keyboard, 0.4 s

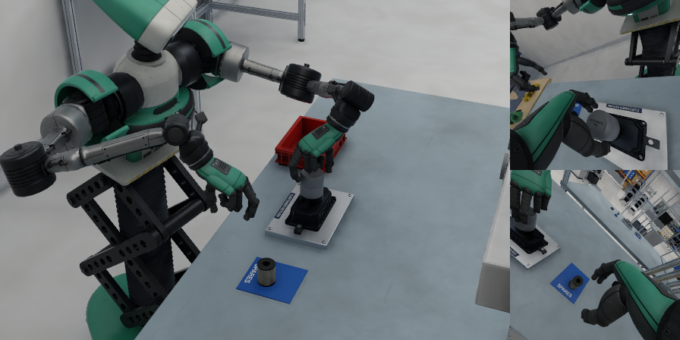R -67 954 1300, -1 100 1, 97 1 -24, 60, tips 15 9 124, 24 84 125, 6 84 125, -10 40 66, -21 39 60. L 124 1014 1535, 1 100 0, 94 -1 34, 69, tips 15 -4 125, 24 -88 125, 7 -88 125, -10 -40 66, -22 -39 60. Base. Camera 1151, -1 55 84, 100 2 0

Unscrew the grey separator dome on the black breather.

R> x1 L> a1 f18 w1 e2 x13 thumb 0 -5 0 index 0 7 0 middle 0 7 0
